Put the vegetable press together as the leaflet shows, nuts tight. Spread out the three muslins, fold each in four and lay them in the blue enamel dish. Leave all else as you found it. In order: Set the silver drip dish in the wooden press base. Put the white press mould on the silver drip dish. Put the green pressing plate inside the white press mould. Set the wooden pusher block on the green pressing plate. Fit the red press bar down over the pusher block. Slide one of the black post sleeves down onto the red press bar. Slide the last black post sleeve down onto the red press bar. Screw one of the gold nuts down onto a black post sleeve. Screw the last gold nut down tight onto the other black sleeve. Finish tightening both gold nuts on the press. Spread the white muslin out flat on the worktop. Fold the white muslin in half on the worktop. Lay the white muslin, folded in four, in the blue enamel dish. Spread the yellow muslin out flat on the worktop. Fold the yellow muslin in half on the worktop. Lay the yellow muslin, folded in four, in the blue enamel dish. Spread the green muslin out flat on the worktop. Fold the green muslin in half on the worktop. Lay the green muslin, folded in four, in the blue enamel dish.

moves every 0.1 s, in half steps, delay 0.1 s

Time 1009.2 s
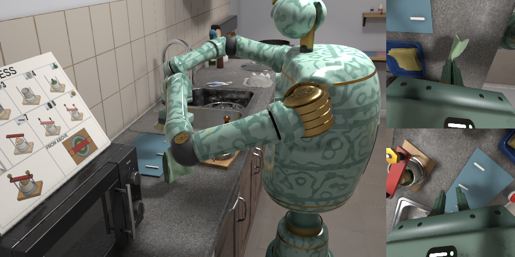C523 R480637589500600500411500454026e536570635 L480640539492600503587508452003e493607469

hold
hold
hold
hold
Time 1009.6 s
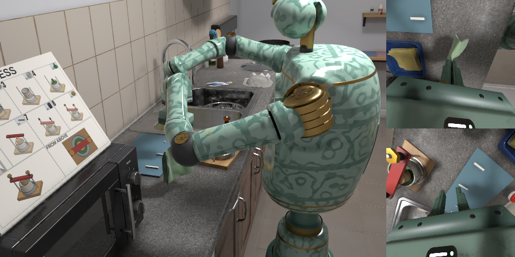C523 R480637589500600500411500454026e536570635 L480640539492600503587508452003e493607469

hold
hold
hold
hold
